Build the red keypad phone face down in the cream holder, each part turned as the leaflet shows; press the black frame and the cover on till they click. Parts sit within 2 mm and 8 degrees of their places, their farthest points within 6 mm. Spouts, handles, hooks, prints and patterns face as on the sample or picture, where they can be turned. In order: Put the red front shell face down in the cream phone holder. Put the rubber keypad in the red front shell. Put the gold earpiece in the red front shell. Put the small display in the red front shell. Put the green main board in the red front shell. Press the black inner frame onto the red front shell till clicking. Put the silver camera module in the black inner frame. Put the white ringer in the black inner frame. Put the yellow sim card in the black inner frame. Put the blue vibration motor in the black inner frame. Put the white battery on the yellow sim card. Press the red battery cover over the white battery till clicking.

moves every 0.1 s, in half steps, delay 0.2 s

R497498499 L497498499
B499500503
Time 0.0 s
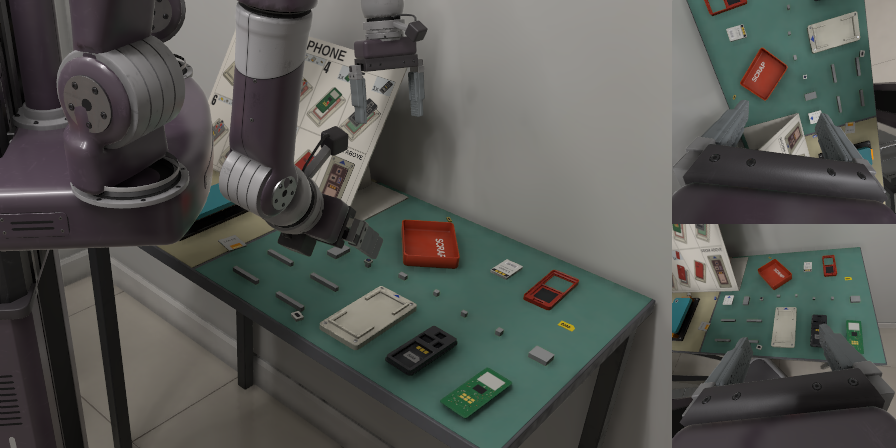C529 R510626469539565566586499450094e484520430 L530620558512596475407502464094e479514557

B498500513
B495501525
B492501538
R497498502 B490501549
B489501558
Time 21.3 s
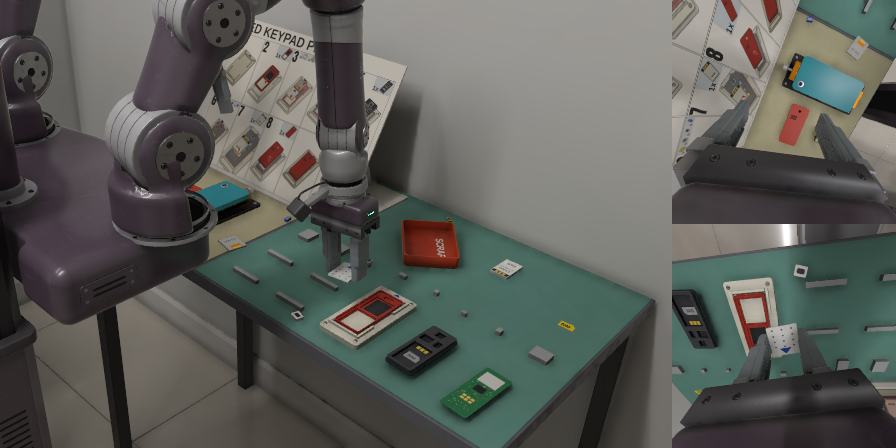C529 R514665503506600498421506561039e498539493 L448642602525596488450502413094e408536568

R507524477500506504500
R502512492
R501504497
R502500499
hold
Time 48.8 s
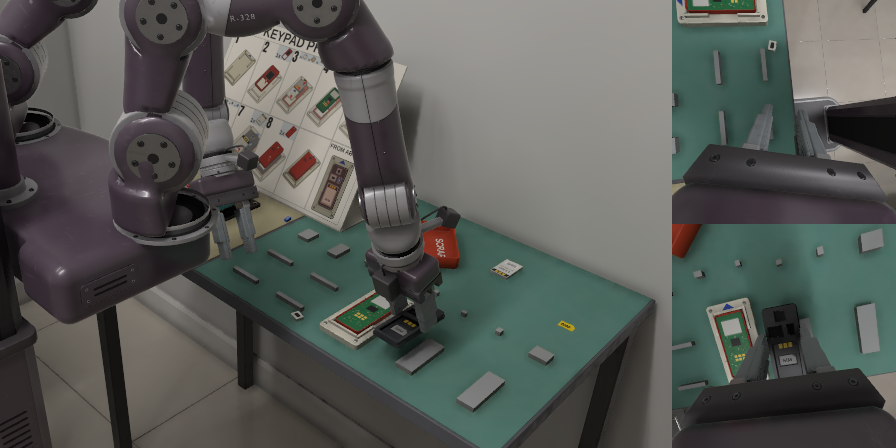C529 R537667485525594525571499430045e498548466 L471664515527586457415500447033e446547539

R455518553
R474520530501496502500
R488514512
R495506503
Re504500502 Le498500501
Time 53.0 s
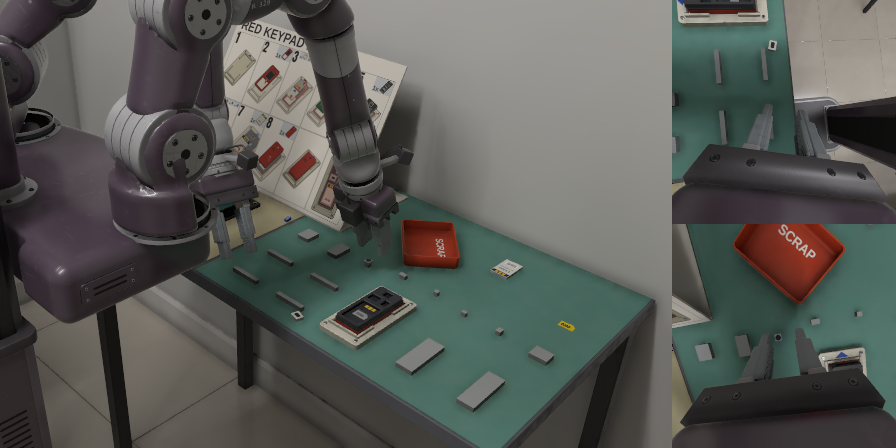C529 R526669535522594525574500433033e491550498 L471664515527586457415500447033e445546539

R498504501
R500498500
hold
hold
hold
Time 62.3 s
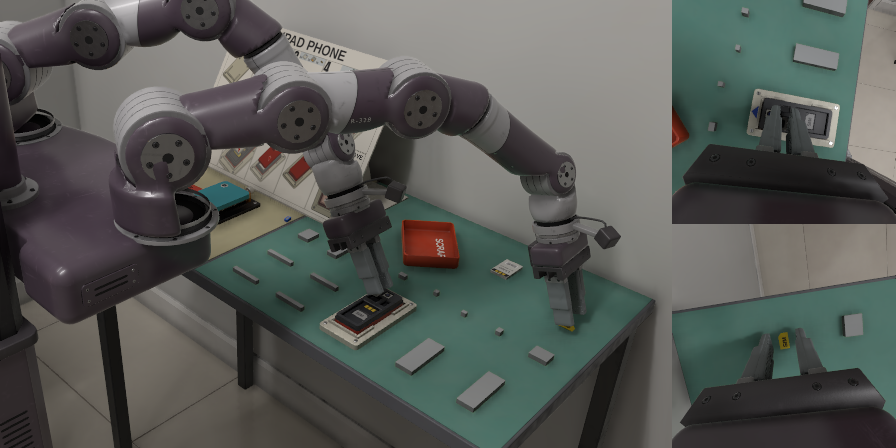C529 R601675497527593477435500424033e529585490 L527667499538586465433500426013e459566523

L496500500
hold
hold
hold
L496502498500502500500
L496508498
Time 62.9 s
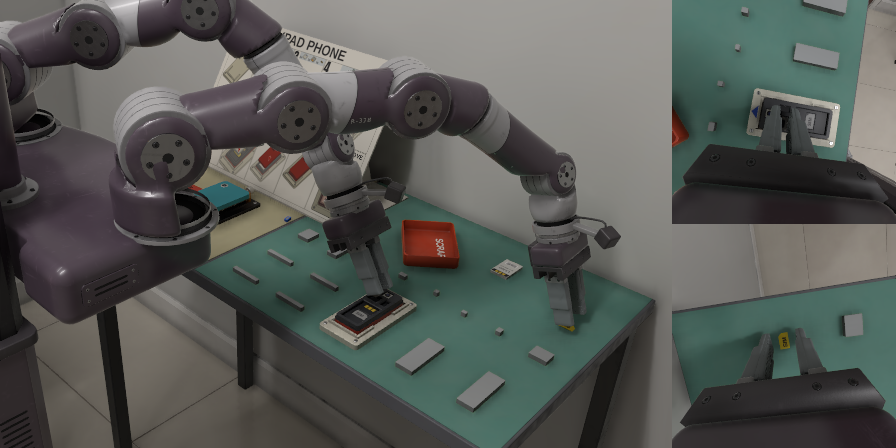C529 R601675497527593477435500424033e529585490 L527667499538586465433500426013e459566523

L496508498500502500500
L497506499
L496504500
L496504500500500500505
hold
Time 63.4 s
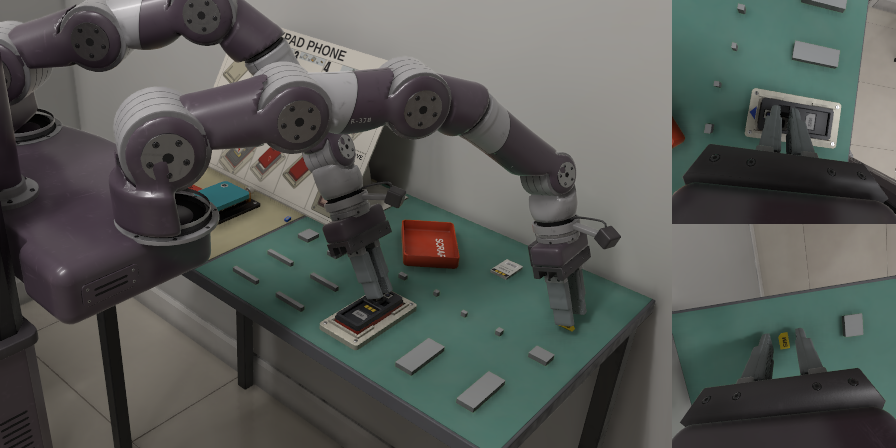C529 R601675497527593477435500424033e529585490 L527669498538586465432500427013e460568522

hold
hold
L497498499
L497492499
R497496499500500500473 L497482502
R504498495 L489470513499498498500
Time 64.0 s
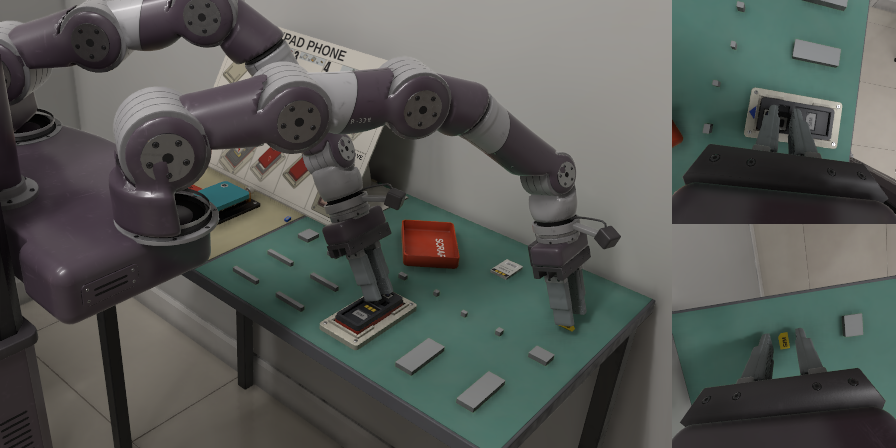C529 R601675497527593477435500424033e529585490 L527670498538586465432500427018e460568522

R511500491501500497500 L479464531499496498515
R508508493 L466464560500494500500
R501512497 L454470586501490502500
R496518500 L443478604501488502500
R494518501 L437486612500488500500
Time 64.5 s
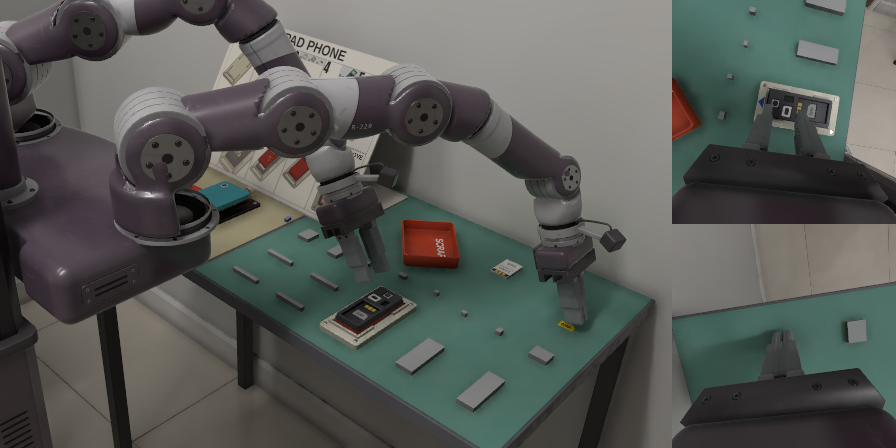C529 R603676496528593477436501424002e529588489 L523663505539585466434500425033e457560527

R483512499500496500500 L435494613500488500500
R465512496501492502500 L438502614501488502500
R443512490499482503500 L438506614501486502500
R425512484499474503500 L436510615501486502500
R421512477499468503500 L437516612501486502500
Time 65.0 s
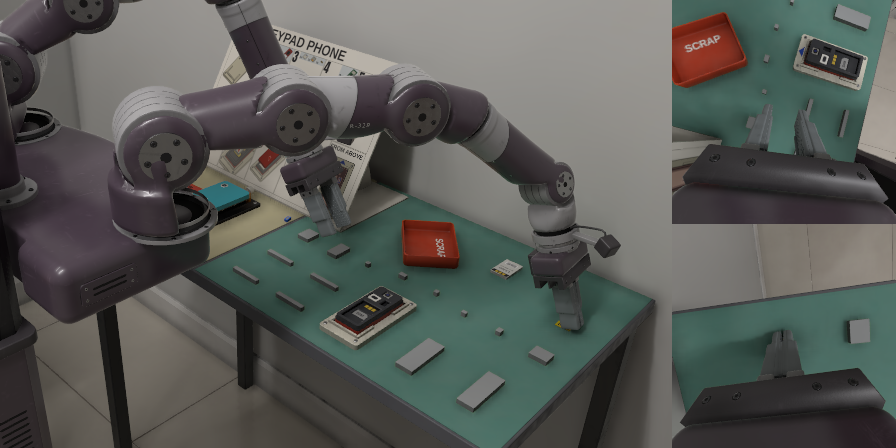C529 R601678496530593478438502422002e529586489 L508660534543585470443500418033e450551544

R429512470499466505500 L439524609500488500500
R440512462499464505500 L447534595500488500500
R447512455499462503500 L456540578501490502500
R447512455499460503500 L472538547
R445512456499458505500 L486532523503498501500
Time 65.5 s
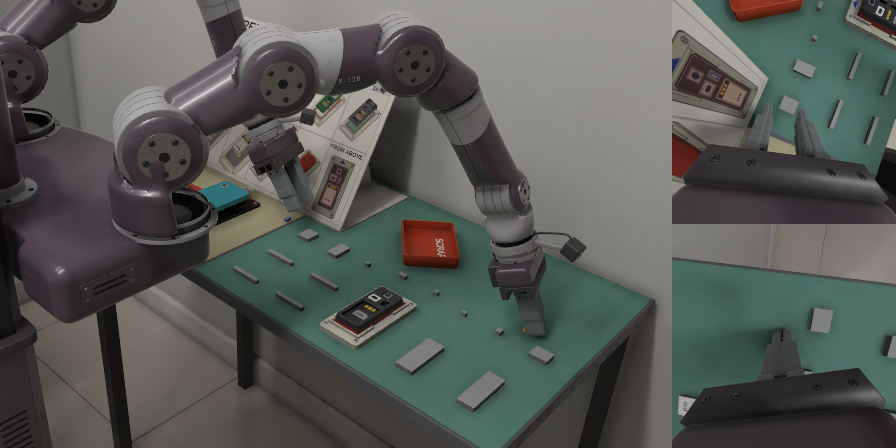C529 R588678492535593486459502409002e525569484 L494664561546585474452500412033e442553563

R443514459499458505500 L493520509
R442514465498458504500
R436514471498458504500
R433514475498458504500
R433514475498458504500
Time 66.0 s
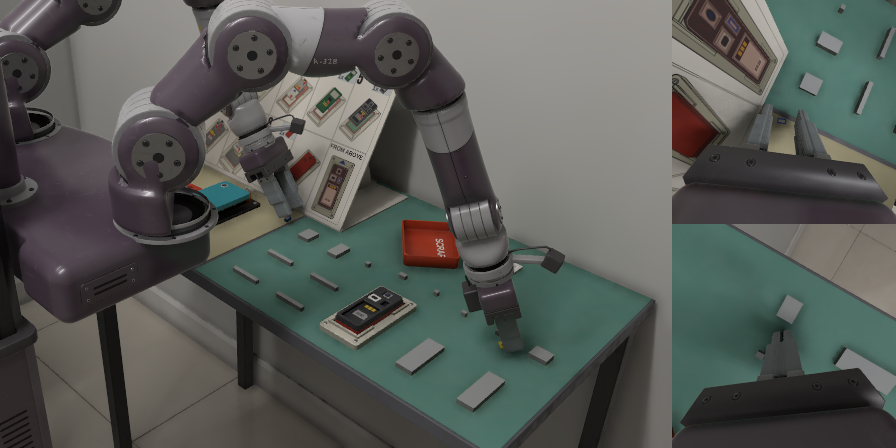C529 R576678481538592501500502400003e519563473 L489672570546586477455500411033e441559569

R434514472499458505500
R437516468499458505500
R439516464499458505500
R439514460499458505500e493500457 Le499500498
R438514455499460503500e493500457
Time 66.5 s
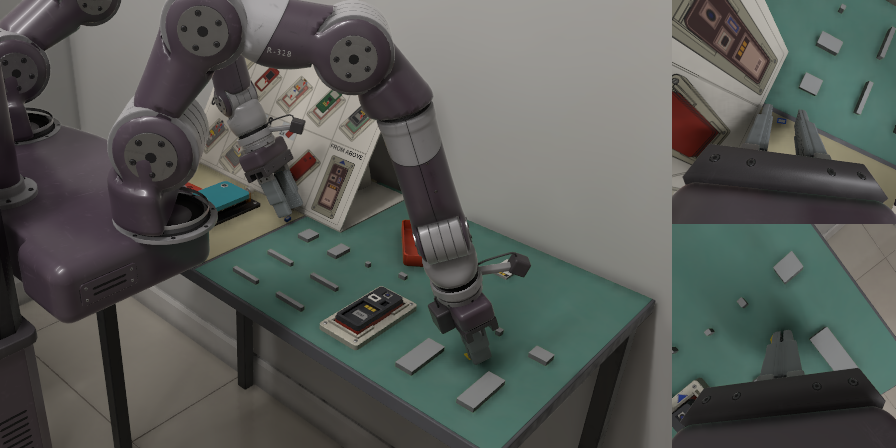C529 R562678474535592515537501407002e509562464 L489672570546586477455500411033e442559569

R438514455499462503500
R437514454498462504500
R429514447497466507500
R428514443497472507500
R440514450497480507500
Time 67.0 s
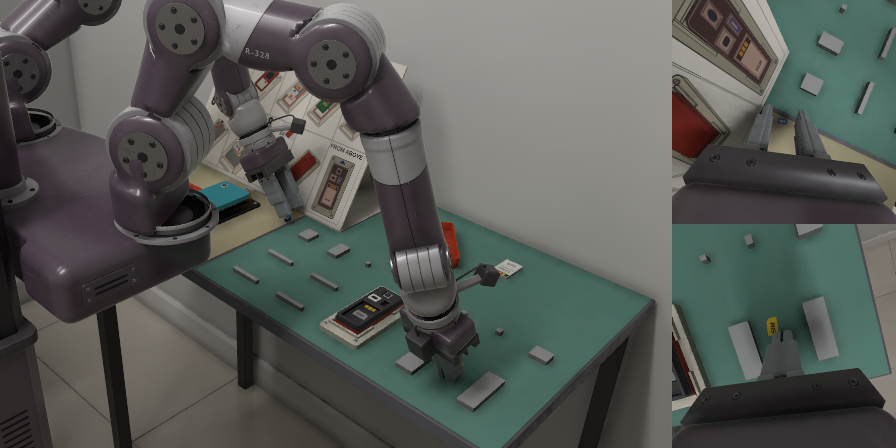C529 R552678465530592526565500424002e505561452 L489672570546586477455500411033e441559569

R453512461
R469502479494496506500 L499498498
R481490492494498506540
R492484498496504505540
R495484499497512502540
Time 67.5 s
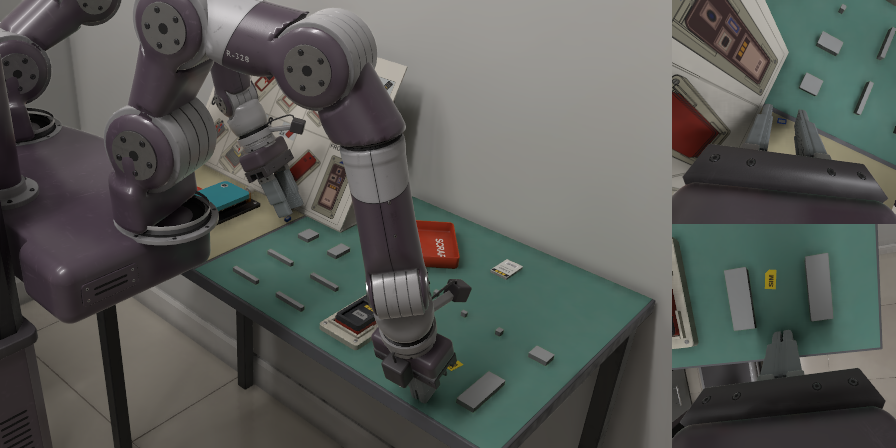C529 R541678453524592530577500437002e501560444 L489672570546586477455500411033e441559569

R496492500498510501511
hold
R499498498
hold
hold
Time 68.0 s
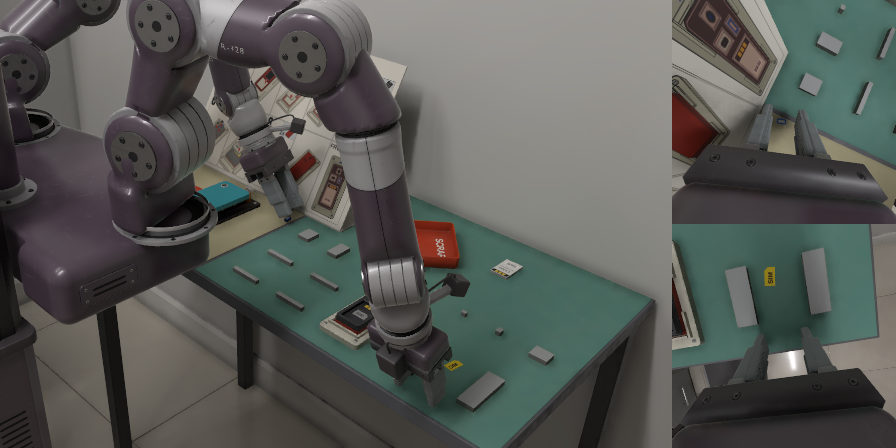C529 R540675453524593527574500433047e500557445 L489672570546586477455500411033e441559569

hold
R501486506499502498500
R509476515501504497500
R527472537504510495500
R544478558508516493486
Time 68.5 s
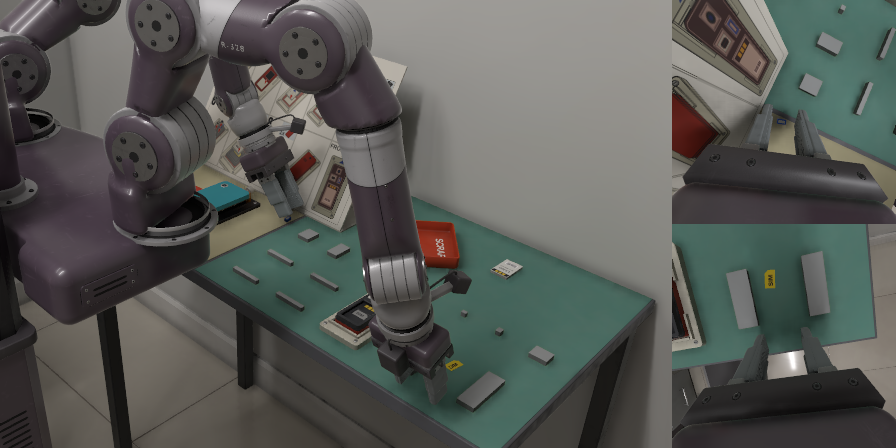C529 R540674454525593527573500432047e500556446 L489672570546586477455500411033e441559569

R553492566507518491500
R551506565507516491500
R536516548508512493500
R520518525504508495500
R508512509
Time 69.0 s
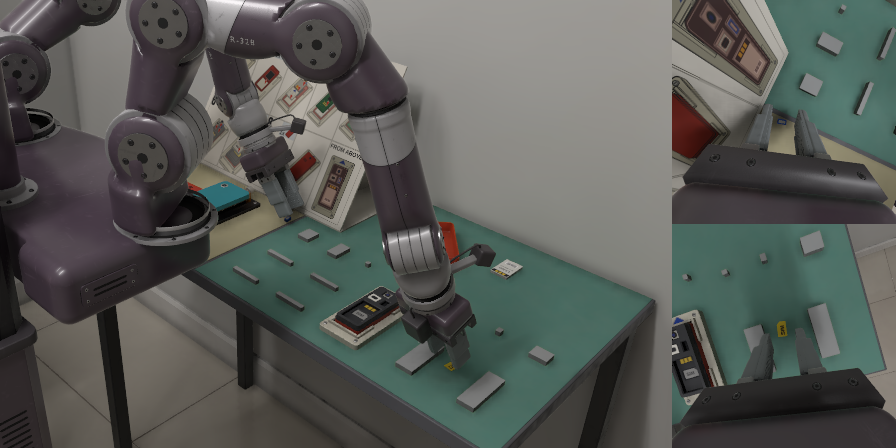C529 R552672469534590528564500423033e501556455 L489672570546586477455500411033e441559569

hold
hold
hold
hold
R507500508502500499474
R515502514
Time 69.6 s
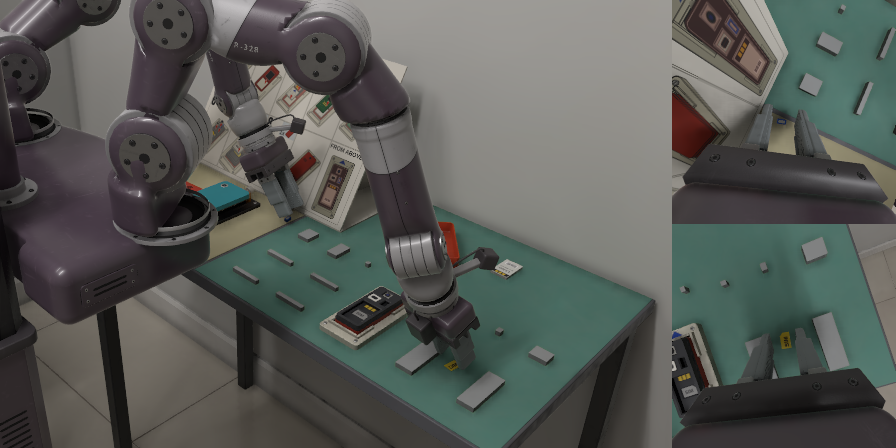C529 R554674471535589528562500421033e502560458 L489672570546586477455500411033e441559569

R512508512
R503514505
R498518501501500497500
R496516498
R485514486500498500500
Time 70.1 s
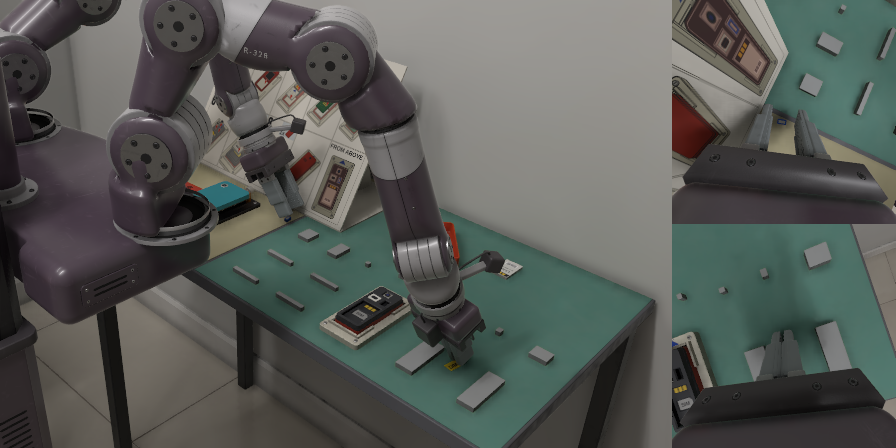C529 R556677474536589529562501421004e504563459 L489672570546586477455500411033e441559569

R472514473499494503500
R452514454499490503500
R436514440498484504500
R430514434498482504500
R431514436498482504500
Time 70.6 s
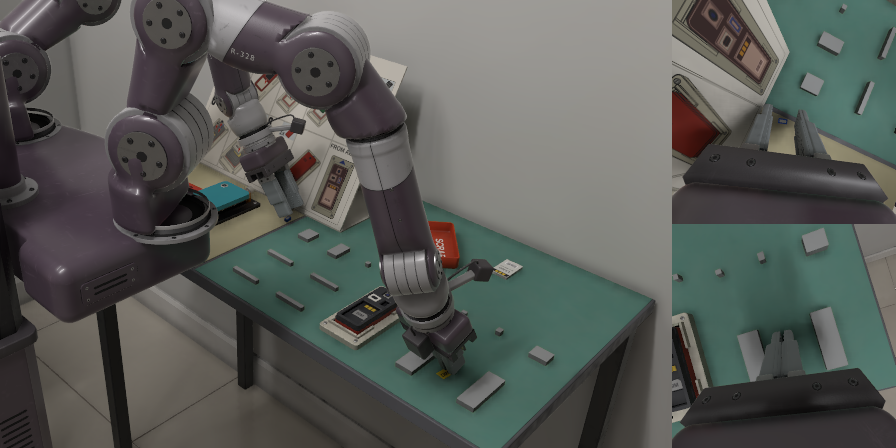C529 R551677467536588532566500425004e501563455 L489672570546586477455500411033e441559569

R444514450498488504500
R457512463498492504500
R474502480
R487490494498498504540
R495484499498500504540
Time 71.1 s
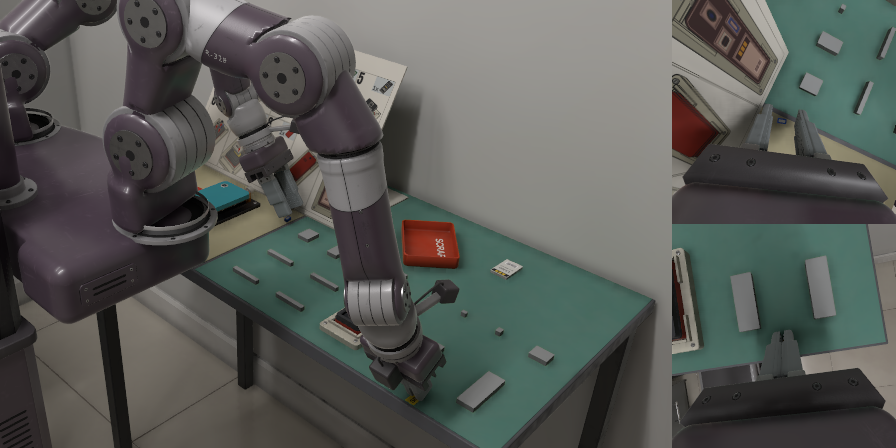C529 R539677454532588535574500433004e496562444 L489672570546586477455500411033e441559569

R493482497497502502531
hold
R496496498500500500500
hold
hold
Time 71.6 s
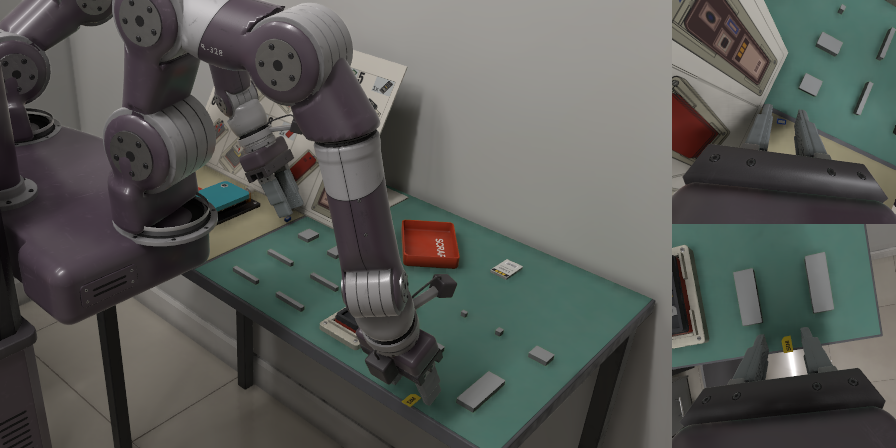C529 R538675453531589534574500433047e495559444 L489672570546586477455500411033e441559569

hold
hold
R492500495500498500500
R491502489500494500474
R492504491
R495506496
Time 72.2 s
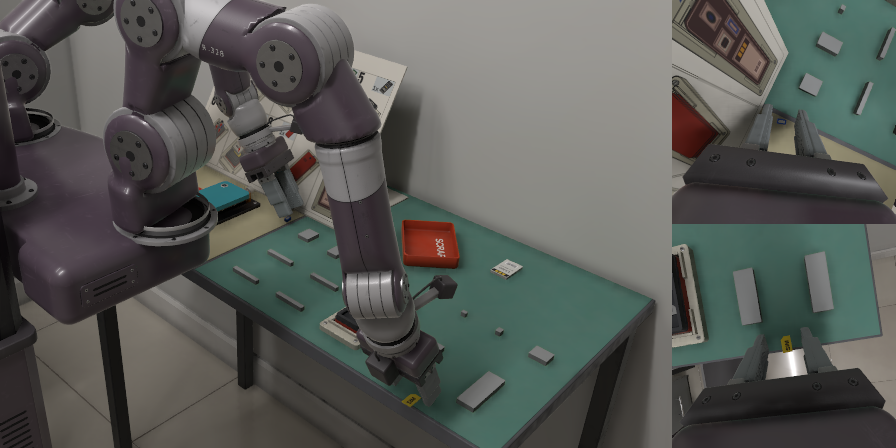C529 R538675453530589534574500433047e495559443 L489672570546586477455500411033e441559569

R498508501
R498508501
R497506499
R497502499
R497500499
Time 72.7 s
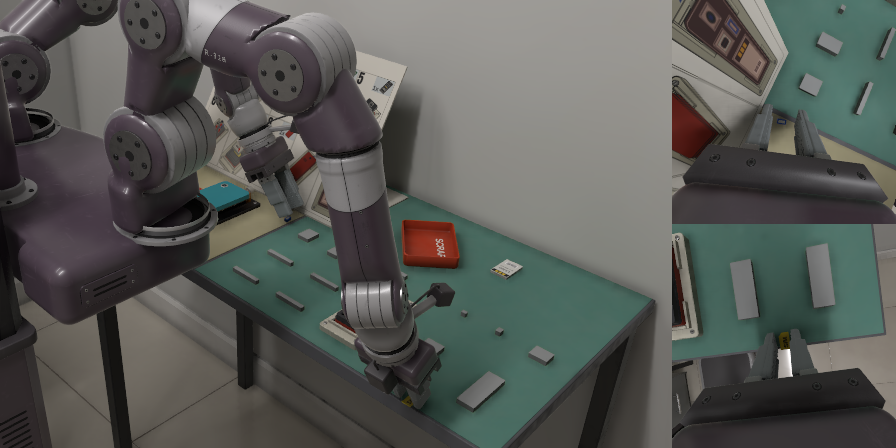C529 R537677452530589535576500435021e496561442 L489672570546586477455500411033e441559569

R497498499500500500492
hold
hold
hold
hold
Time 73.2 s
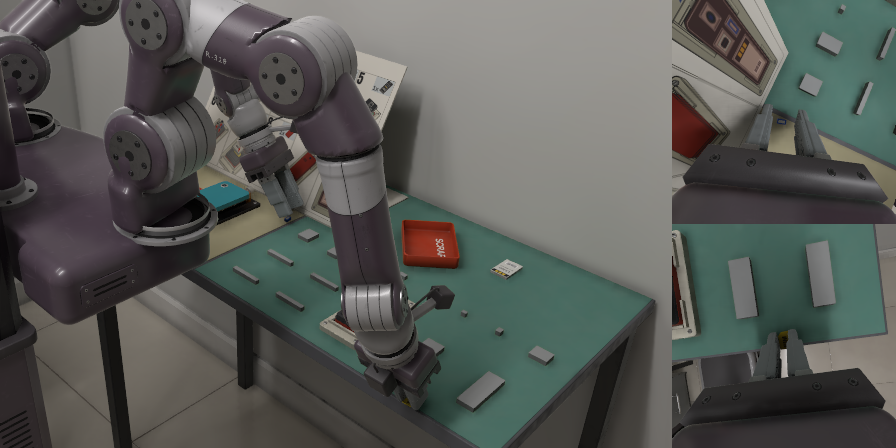C529 R537678452529589535576500435014e496561442 L489672570546586477455500411033e441559569

R498490501
R498480501499498498500
R496472505496490498500
R493466509492476495500
R490468515488458491500
R489472521484442489500
R488476523482432490500
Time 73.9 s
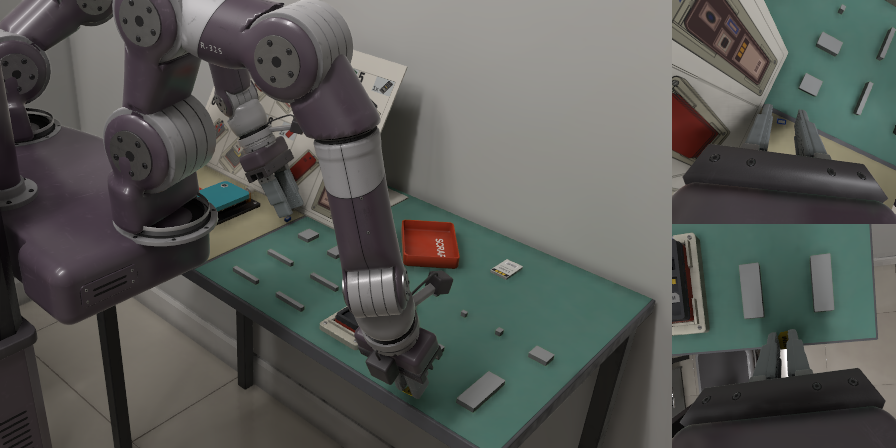C529 R537673453528590534581497441014e495557443 L489672570546586477455500411033e441559569

R489480525480428491500
R488484526480426491500
R487486524480426491500
R488488523480426491500
R488490523481426492500
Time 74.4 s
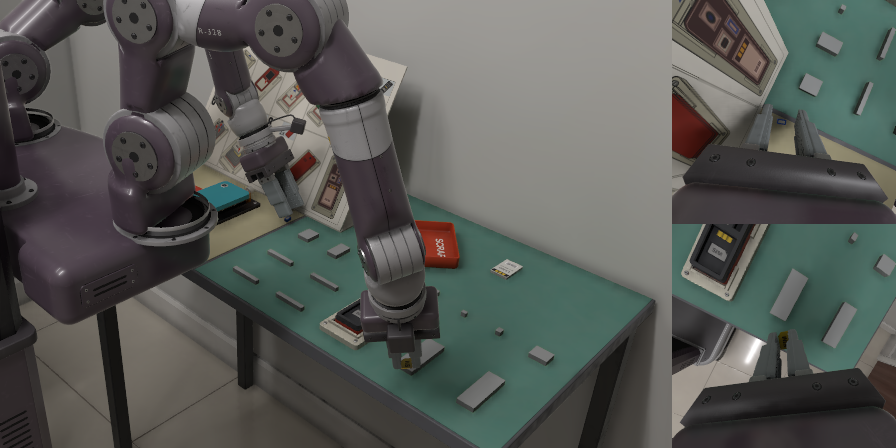C529 R534667459517593532598482501014e494551449 L489672570546586477455500411033e441559569

R488492523483426494500
R488492523483424494500
R488492523483424494500
R488492523483426494500
R488494523482424497500
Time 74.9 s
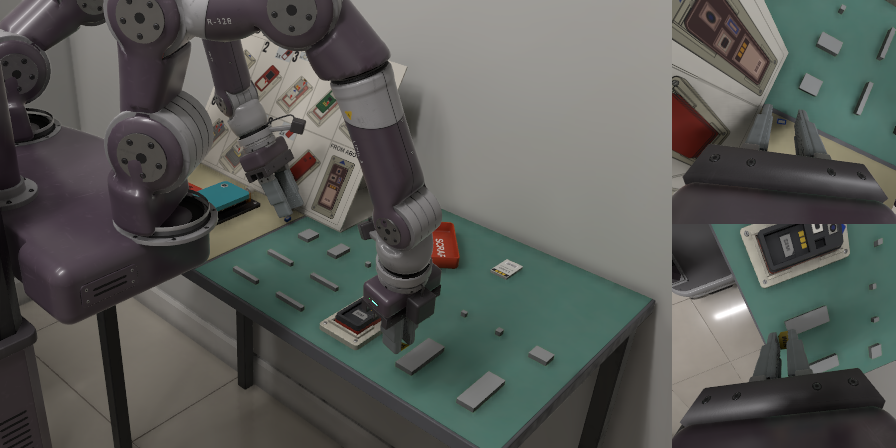C529 R532665465504597522572482567014e495547457 L489672570546586477455500411033e441559569

R488496523482424497500
R488496523482424497500
R488494523483424499500e492496533
R488496523483424499500e490498534
R488498523483424499500e490500534
